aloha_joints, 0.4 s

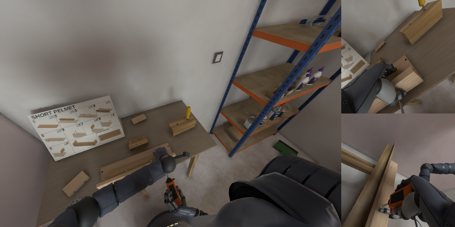R joints -32 13 -23 72 -11 62 -75, 259 -101 866, 100 -1 3, 0 97 24, 35, tips 4 20 123, 21 68 125, 5 73 125, -12 76 121, -27 69 109. L joints 36 -2 -87 79 -2 -79 85, 425 -126 882, 1 0 -100, -100 5 -1, 52, tips 17 -23 124, 20 -90 125, 3 -90 126, -13 -90 122, -28 -88 108. Torso joints 890. Base. Camera 124 -33 1602, 63 -28 -72, -41 -91 0
[0.630, -0.029, -1.523, 1.375, -0.027, -1.379, 1.487, 0.54, 0.017, -0.023, 0.124, 0.020, -0.090, 0.125, 0.003, -0.090, 0.126, -0.013, -0.090, 0.122, -0.028, -0.088, 0.108, -0.567, 0.220, -0.402, 1.260, -0.198, 1.086, -1.317, 0.37, 0.004, 0.020, 0.123, 0.021, 0.068, 0.125, 0.005, 0.073, 0.125, -0.012, 0.076, 0.121, -0.027, 0.069, 0.109, 0.890, 0.000, 0.000, 0.000]

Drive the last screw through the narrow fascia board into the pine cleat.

[0.616, -0.034, -1.530, 1.389, -0.026, -1.397, 1.499, 0.39, 0.021, -0.065, 0.104, 0.020, -0.053, 0.118, 0.005, -0.066, 0.122, -0.012, -0.082, 0.121, -0.028, -0.081, 0.110, -0.545, 0.225, -0.401, 1.271, -0.187, 1.070, -1.288, 0.21, 0.017, 0.055, 0.113, 0.020, 0.054, 0.121, 0.005, 0.063, 0.123, -0.012, 0.071, 0.121, -0.027, 0.069, 0.109, 0.890, 0.000, 0.000, 0.000]
